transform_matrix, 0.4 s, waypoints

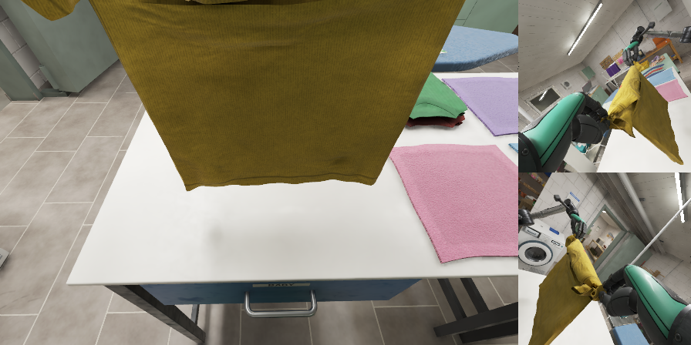R 400 -198 1276, 24 47 -85, 40 75 52, 0, tips 19 51 119, 20 63 127, 5 53 123, -13 51 122, -28 54 109. L 399 202 1276, 25 -46 -85, -40 75 -53, 0, tips 18 -51 119, 20 -62 127, 3 -53 124, -13 -52 122, -27 -53 110. Base. Head 0 42. Camera 140 0 1282, 65 0 -76, 0 -100 0
right matrix: -0.885 0.399 0.242 0.400 0.466 0.752 0.465 -0.198 0.004 0.524 -0.851 1.276; gripper: 0.000; thumb: 0.019 0.051 0.119; index: 0.020 0.063 0.127; middle: 0.005 0.053 0.123; ring: -0.013 0.051 0.122; little: -0.028 0.054 0.109
left matrix: -0.880 -0.401 0.255 0.399 -0.475 0.749 -0.462 0.202 -0.005 -0.528 -0.849 1.276; gripper: 0.000; thumb: 0.018 -0.051 0.119; index: 0.020 -0.062 0.127; middle: 0.003 -0.053 0.124; ring: -0.013 -0.052 0.122; little: -0.027 -0.053 0.110
base: 0.000 0.000 0.000
head: -0.002 0.734

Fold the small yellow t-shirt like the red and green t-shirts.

right matrix: -0.885 0.400 0.240 0.400 0.466 0.752 0.466 -0.199 0.006 0.524 -0.852 1.276; thumb: 0.020 0.072 0.106; index: 0.020 0.036 0.116; middle: 0.005 0.046 0.120
left matrix: -0.880 -0.401 0.254 0.398 -0.475 0.748 -0.463 0.202 -0.005 -0.528 -0.849 1.278; thumb: 0.020 -0.074 0.105; index: 0.020 -0.036 0.115; middle: 0.005 -0.047 0.121
